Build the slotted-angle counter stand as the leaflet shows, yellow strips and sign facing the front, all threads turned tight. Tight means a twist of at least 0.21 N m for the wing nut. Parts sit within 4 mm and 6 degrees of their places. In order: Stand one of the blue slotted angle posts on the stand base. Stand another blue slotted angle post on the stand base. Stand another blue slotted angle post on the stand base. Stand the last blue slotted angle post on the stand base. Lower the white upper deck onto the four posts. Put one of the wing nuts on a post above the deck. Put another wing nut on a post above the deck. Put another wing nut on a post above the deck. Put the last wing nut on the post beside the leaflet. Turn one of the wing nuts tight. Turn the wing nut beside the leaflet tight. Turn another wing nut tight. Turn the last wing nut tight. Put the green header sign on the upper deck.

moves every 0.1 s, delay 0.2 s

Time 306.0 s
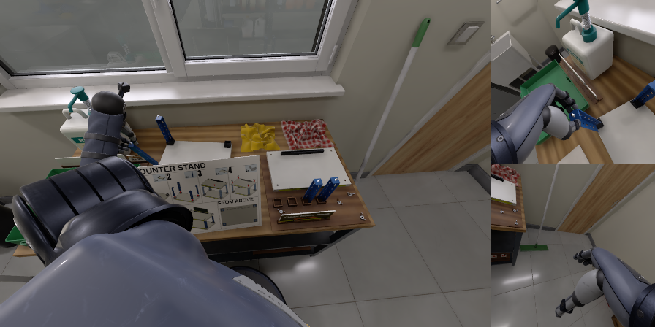C554 R638606218500600500561500579096t515488623i521606624m504606625r487607622l472604602e581604152 L391626368519597516598483491019t513470623i520436626m504436626r488443622l472441609e402611286 E537554

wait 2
L501499501
hold
L500500500
hold
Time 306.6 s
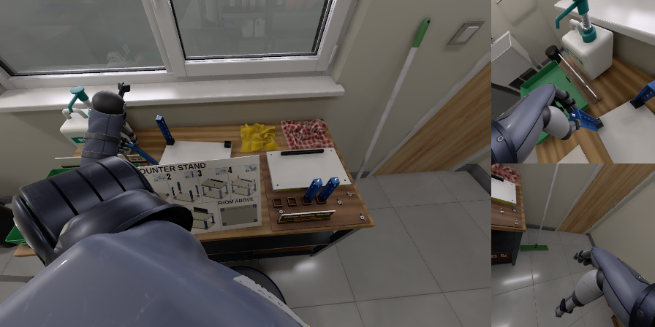C554 R638605218500600500561500579096t515488623i521606624m504606625r487607622l472604602e581604152 L391626369519597516598483491019t513470623i521437626m504436626r488443622l472441609e402611286 E537554

L500501499501500501500
L500504499501500502500t506464484
L499508497501500503500
L497510496501500503500
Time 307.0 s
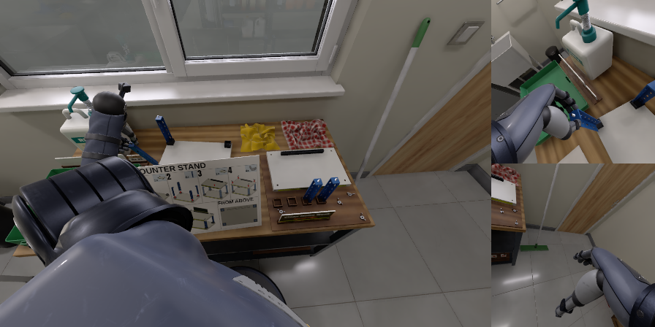C554 R638605218500600500561500579096t515488623i521606624m504606625r487607622l472604602e581604152 L391627369517597517598484490019t514470623i521437626m504436626r488443622l472441609e402612285 E537554

L496509496501500502500
L494506495
L496502496499500502500
L501501500497500504500
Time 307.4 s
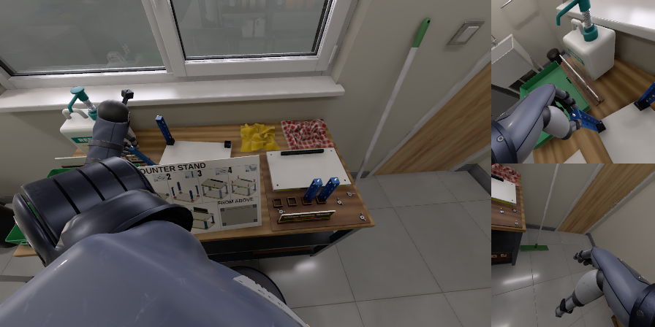C554 R638605218500600500561500579096t515488623i521606624m504606625r487607622l472604602e581604152 L390631367514597518599487490019t515470624i521436626m504436626r488443622l472441609e402613282 E537554

L507500506494500506500
L511499511492500509500
L514498513491500510500
L515499514491500510500e496488529
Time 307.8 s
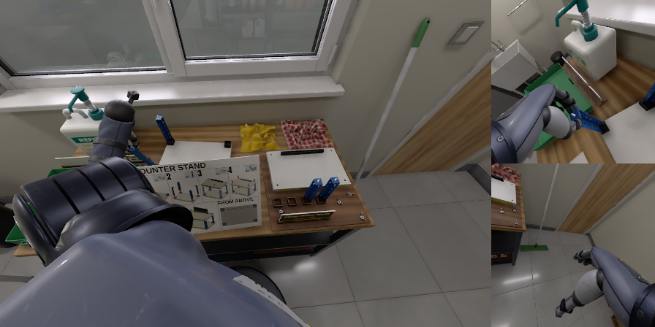C554 R638606218500600500561500579096t515488623i521606624m504606625r487607622l472604602e581604152 L391631368508599512599493491019t515470624i521436626m504436626r488443622l472441609e402612284 E537554

L514500513493500509500e490481525
L510502509495500506500e479470519
L505505504497500503500e480472512
L502508501499500501500e490487504
